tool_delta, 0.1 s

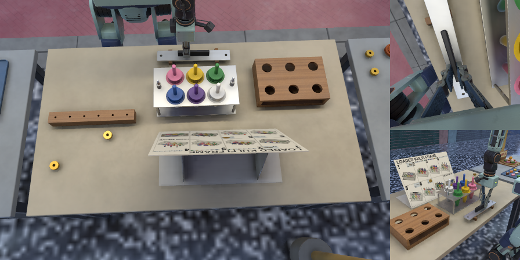R -27 970 639, 0 100 0, 2 0 -100, 11. Base. Camera 1022, 1 95 32, 100 -1 0

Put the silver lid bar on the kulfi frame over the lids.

R499500485500500500495 B500500500
